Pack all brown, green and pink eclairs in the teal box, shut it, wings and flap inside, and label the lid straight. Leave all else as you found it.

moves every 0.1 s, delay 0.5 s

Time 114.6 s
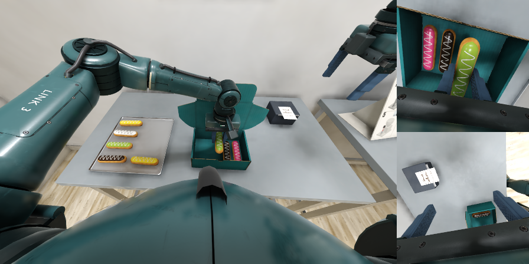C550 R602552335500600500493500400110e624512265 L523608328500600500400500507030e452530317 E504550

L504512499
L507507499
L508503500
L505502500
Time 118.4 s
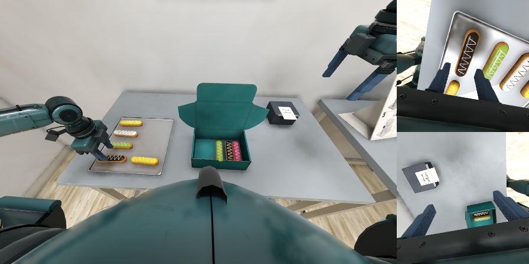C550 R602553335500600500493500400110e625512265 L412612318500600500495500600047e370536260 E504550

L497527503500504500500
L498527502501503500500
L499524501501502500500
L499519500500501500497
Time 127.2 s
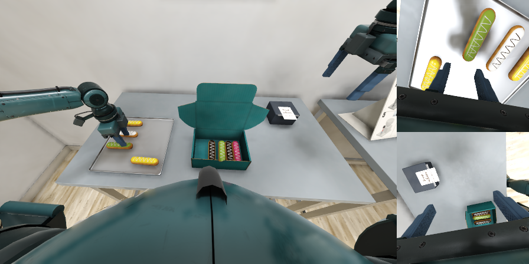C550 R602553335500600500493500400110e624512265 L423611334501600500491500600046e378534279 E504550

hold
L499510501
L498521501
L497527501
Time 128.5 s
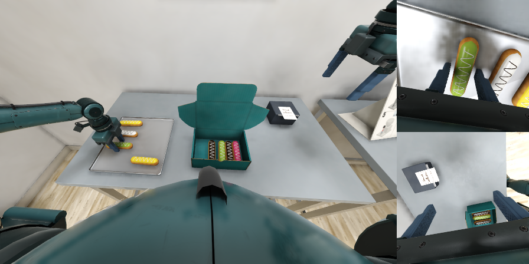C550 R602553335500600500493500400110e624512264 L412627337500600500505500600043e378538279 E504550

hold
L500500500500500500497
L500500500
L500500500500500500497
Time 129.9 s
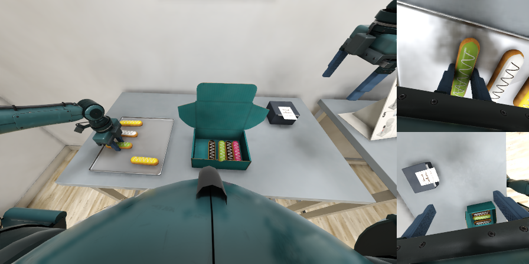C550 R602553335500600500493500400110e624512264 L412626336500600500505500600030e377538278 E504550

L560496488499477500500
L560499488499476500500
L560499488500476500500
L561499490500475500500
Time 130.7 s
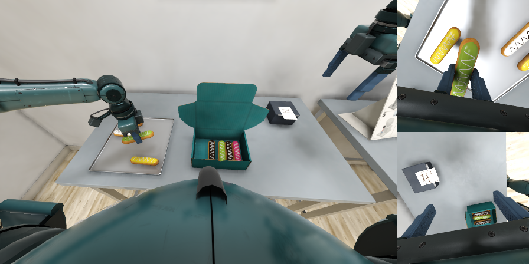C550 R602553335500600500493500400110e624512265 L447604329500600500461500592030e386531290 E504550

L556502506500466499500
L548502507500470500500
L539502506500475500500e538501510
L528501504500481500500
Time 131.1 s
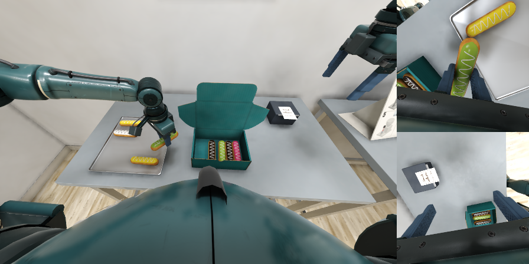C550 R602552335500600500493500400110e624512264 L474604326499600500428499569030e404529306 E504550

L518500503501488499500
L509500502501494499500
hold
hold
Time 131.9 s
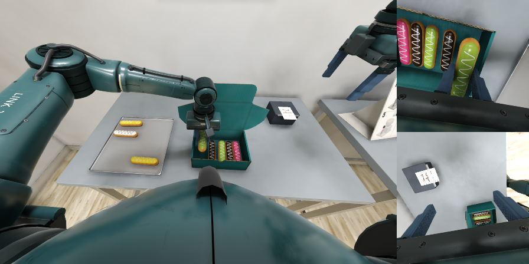C550 R602553335500600500493500400110e624512264 L507606329500600500400500507030e435532317 E504550

L500535500
L500530499e505514500
L500524499
L500519501
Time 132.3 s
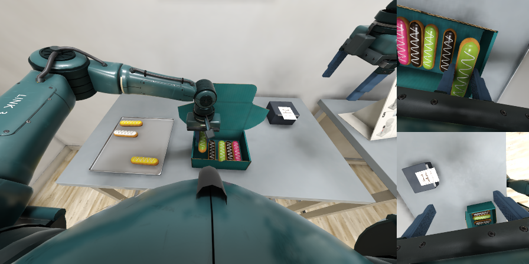C550 R602553335500600500493500400110e624512265 L507609329500600500400500507030e435533317 E504550

L500517500500500500505
L500510500
hold
hold
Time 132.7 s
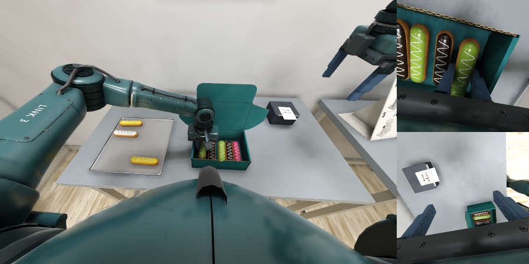C550 R602553335500600500493500400110e624512264 L507623329500600500400500507030e437541317 E504550

hold
hold
L500487500
L500472500
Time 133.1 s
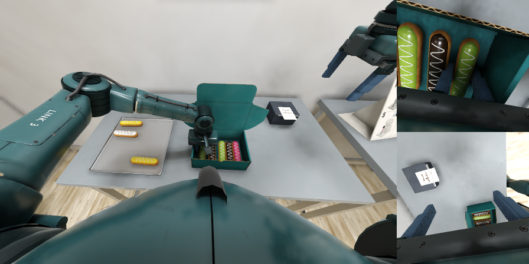C550 R602553335500600500493500400110e624512264 L507629329500600500400500507035e438545317 E504550

L500459500e494475501
Re500502500 L500453500e494472500
L500459501e494478499
L500471500e497484499
L500485500
hold
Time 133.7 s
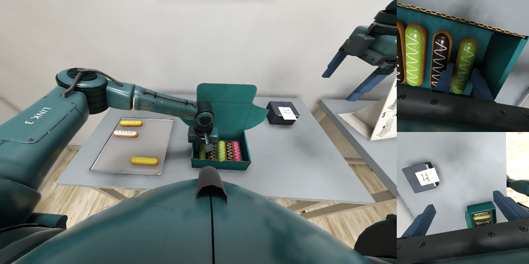C550 R602553335500600500493500400110e624512264 L507623329500600500400500507035e437542317 E504550

hold
L500500500
B499499500
B493495500
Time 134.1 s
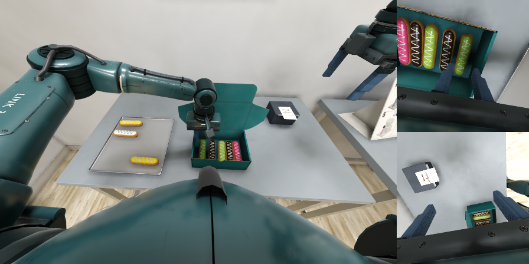C550 R602553335500600500493500400110e624512265 L507605329500600500400500507035e435532317 E504550

B482487501
B471479501
B464474501
B462473501
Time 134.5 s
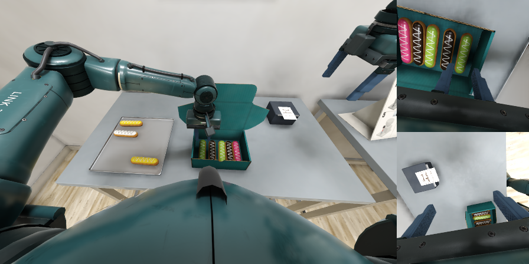C550 R602553335500600500493500400110e625512265 L507604329500600500400500507035e435531317 E504550

B466476502
B475482502
B487490501
hold
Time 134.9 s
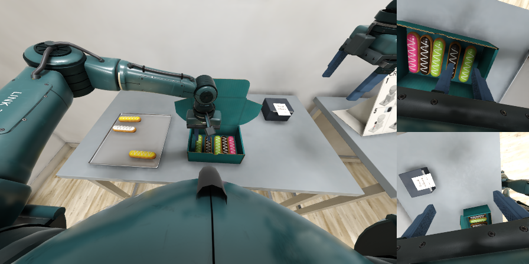C550 R602553335500600500493500400110e623512267 L507604329500600500400500507035e434531319 E504550

hold
hold
hold
hold
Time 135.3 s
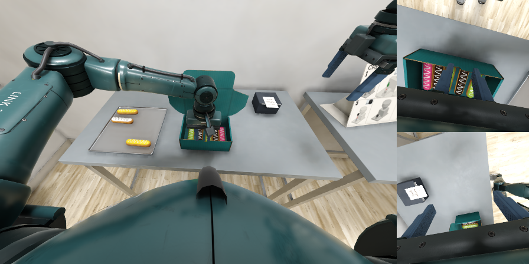C550 R602553335500600500493500400110e624512266 L507604329500600501400500507035e434531318 E504550

hold
hold
R495502503500500502460 L494496503501504499487
R489505507500500504460 L487491507502509497500
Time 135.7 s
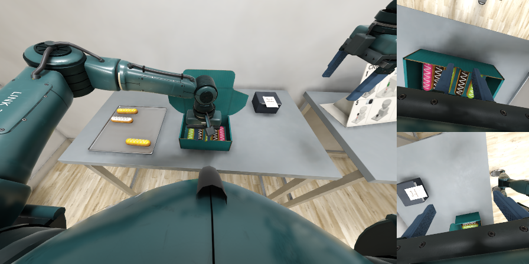C550 R602553335500600500493500400110e625512264 L507604329500600500400500507035e435531316 E504550

R483508512501500505460 L480485511504514495500
R478510515501500507460 L473480514505518494500
R474512516501500509460 L467475518506523493500
R472513518501500510460 L463472520507526492500
R471514520501500510460 L460471521508528492500e451495475
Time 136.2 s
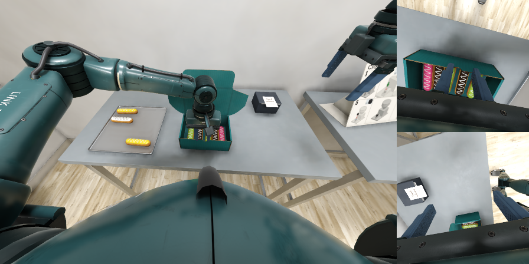C550 R601553335499600500493500400110e624512265 L506604329500600501400500509034e433531316 E504550

R470514520501500510460e489504517 L460470521508529492500e456496474
R470514519501500510467 L461470522508529492500
R471513519501500510500 L462471523508529491500
R471513520501500510500 L469476527508530491500
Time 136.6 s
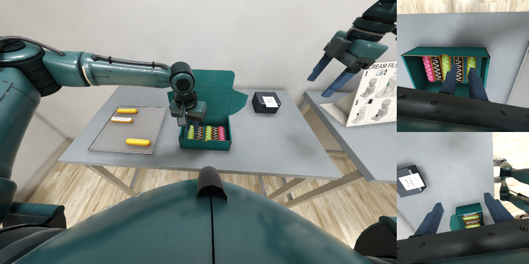C550 R592558341488599501493500400073e622514270 L495595335511599507407508536022e417528312 E504550

R471513520501500510500 L477483531508530492500
R471514519501500510500 L487490536508530492500
R472513519501500510500e487510514 L495496538508529492500
R475511517501500509500 L502501535507524493500
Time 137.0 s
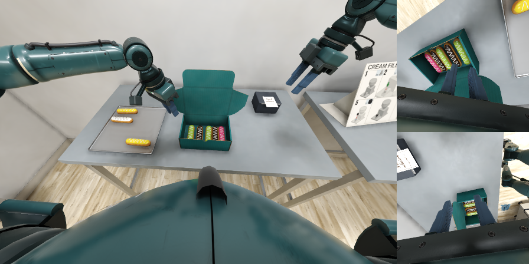C550 R579564350473596502493500400037e617517278 L477582345527596510432511572022e398527301 E504550

R479509514501500508500 L505503530507520494500e525504518
R485507510501500506500 L505503523505515496500e523501515
R490505507501500504500 L503502516503509498500e517504510
R494502503500500502500 L502501508502504499500e508503504
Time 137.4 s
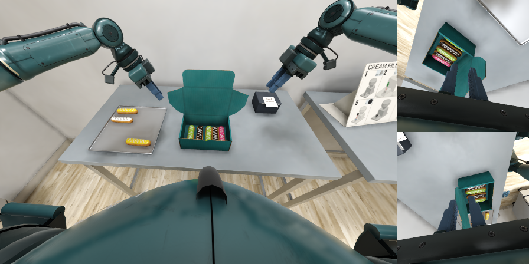C550 R566570359459591503493500400022e612522286 L467573358543590504472509596022e394531299 E504550

hold
R500500500
hold
R500501500 L501501500
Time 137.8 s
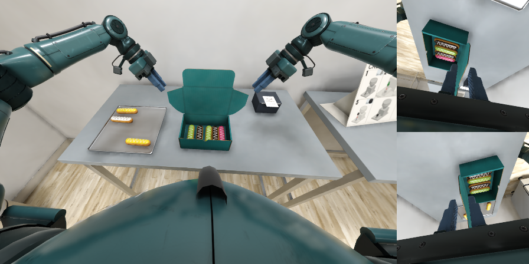C550 R557573365449586504493500400022e607526291 L468574371552585497504502600022e405534306 E504550

R495507500 L505506498
R490513501 L510512497500500500496
R487517501 L512516497
R488517501500500500496 L511518498500500500496
R490516501 L509515499
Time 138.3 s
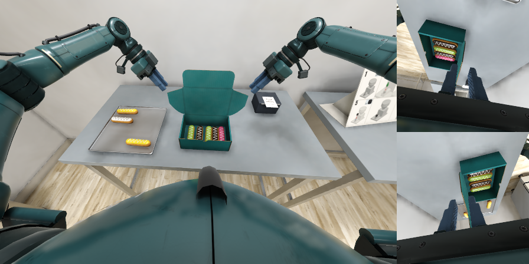C550 R556575366447585504493500400022e606527292 L469575373553585496507500600022e407535308 E504550

R492512501500500500496 L508512500500500500497
R496506500 L505506500
R499502500500500500496 L501502500500500500497
hold
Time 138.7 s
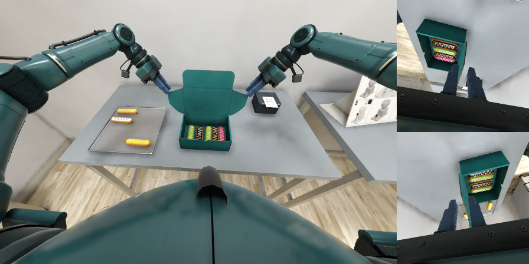C550 R552580366447585504493500400022e605529293 L472579372553585496507500600018e408537308 E504550

R500500500500500500497 L499500500500500500497
hold
R500499500500500500497
hold
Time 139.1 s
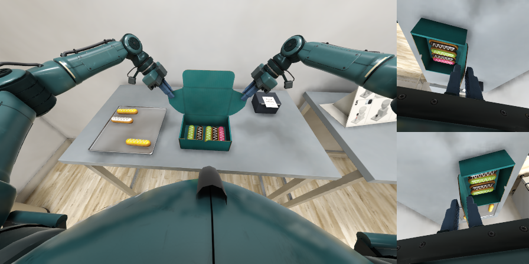C550 R549585366447585504493500400016e604532294 L476585372553585496507500600011e409540309 E504550

R500500500500501500497 L500500500500499500500
R499500498500505500500 L500500498500495500506
R499500496501510500500 L500500496500490500500
R498500493501516500500e516489486 L501500493500484500500e482495488
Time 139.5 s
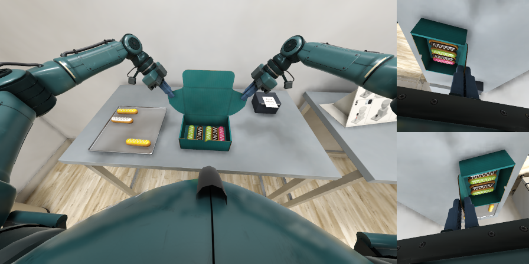C550 R549585366447585504492500400008e604532294 L475585372553585496507500600001e409540309 E504550

R497500491500522500500 L502500490500478500500e478491487
R496499490500526500500 L503500488499474500500
R495499490500528500500 L504500488499472500500
R493499490500529500500 L506500489499471500500
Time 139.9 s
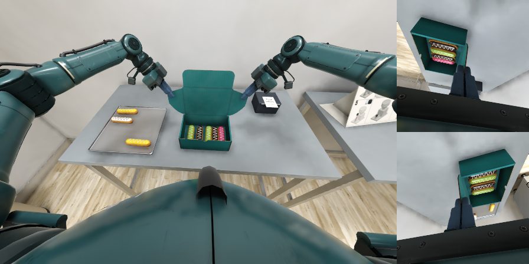C550 R549585366447585505489500401001e605531293 L475585372553585498504500600001e408540308 E504550

R492499491500529500500 L507500489499471500500
R491499492500528500500e492473499 L508500490499472500500
R490499493500528500500e487473503 L509500491499472500500
R489499494500529500500e486486508 L510501492499471500500
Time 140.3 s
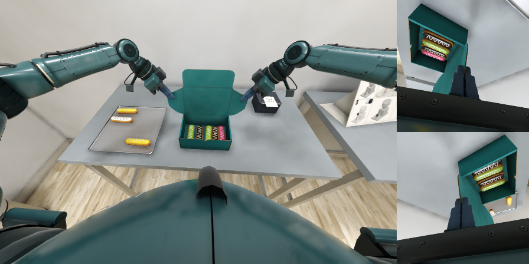C550 R548584362452585522459500409001e612526287 L476584368551585515473500596001e399536303 E504550

R489500496501529500500e483493512 L511501493499471500500
R488500498501528500500 L512501495499472500500
R487499499500528500500 L512501496499472500500
R486499499500528500500 L512501497499472500500
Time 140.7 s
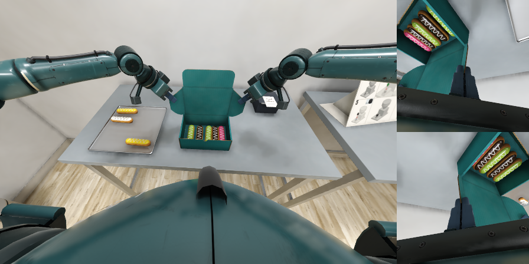C550 R545584358466585540424500435001e612516283 L478584364540585535434500575001e396532300 E504550

R487500499502526500500 L512502497500473500500
R490504495507519500500 L509505492506480499500
R493507490514512500500e485499508 L505509488513488499500
R495511485518505499500 L502512484517495499500
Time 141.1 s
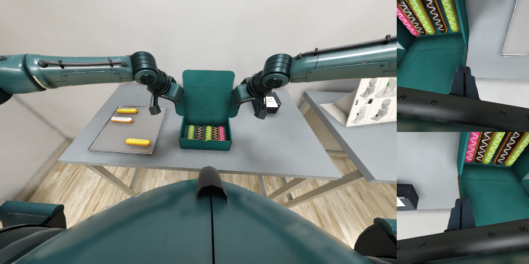C550 R540585356487585551403500475001e605511288 L482584361521584549408500539002e402529304 E504550

R496512484520500498500 L500514483520499499500e502514502
R497515485521499498500 L500516484521500499500e505518504
R497516486521499498500e491532514 L500517485521501499500e509521504
R497517487521498497500e493547513 L500518487521501499500e512525504
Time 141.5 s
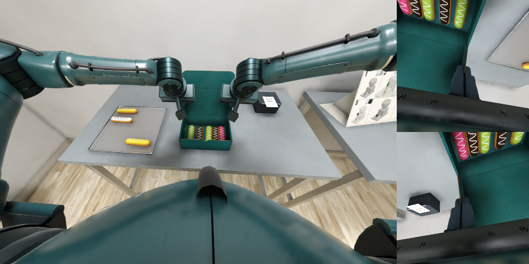C550 R536585354508582557401500513001e594509295 L487585358501582558400501501002e413528310 E504550

R498518488521498497500e494555511 L500519488521501500500e515528505
R498518490520498496500 L500519490520502500500
R499518491519497495500e496552502 L499518491520503501500e512531500
R499513494515496495500e504546496 L499514493516504502500e504532495
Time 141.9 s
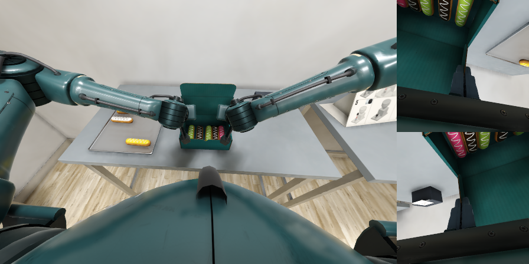C550 R534591347512561578402496518001e589514299 L487590351500561579400504497002e415535311 E504550

R501509496510497495500e504530495 L501510496510504503500e498524494
R500504499505498496500e501513497 L500505498505502503500e498512497
Re501504499
hold
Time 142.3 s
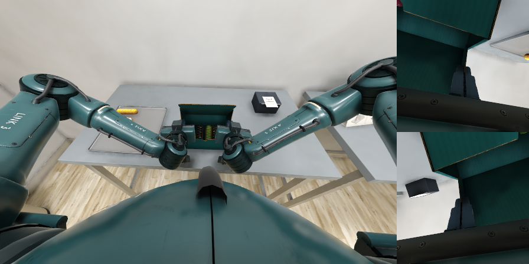C550 R534598342512532594401493515001e586535304 L486598346502532595400506500002e420546313 E504550

hold
L502500500500501501510
hold
hold
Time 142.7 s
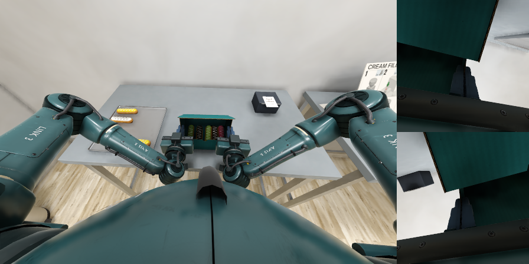C550 R535602339509516598401496510001e588549302 L485602344505516599400504504002e421556311 E504550

hold
L500500499501500500500
L498499488502499500500e495513495
L496499477e489523489
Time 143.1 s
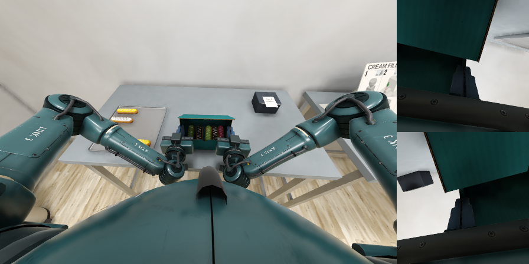C550 R535603339509516598401496510001e588549302 L485602344505516599400503504002e421556311 E504550

L489498480499503504500e478513487
L482497491495507508500e465496485
L476495503490513512500e448474480
L473492511486518515540e438459470
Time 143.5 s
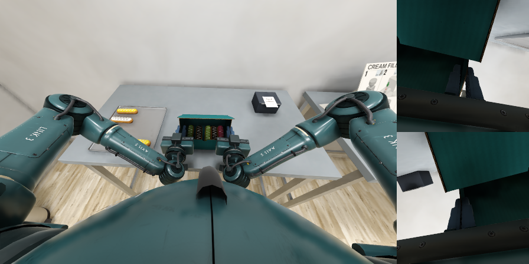C550 R534603340509517598401496509001e588549302 L486602343505516599400503505012e421556311 E504550

L479485512483520518540e444448468
L488478509482521519540e461443472
Re499502500 L497475505483521517540e478443479
L501474503484520516536
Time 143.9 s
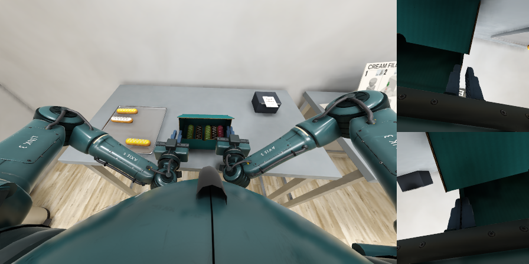C550 R534602340509517598400497509001e588549302 L481601336509519598400497509012e411561306 E504550

L502475502485518515500
L501476502487516514500
L500477503488515514500
L501477504487515514500e513464497
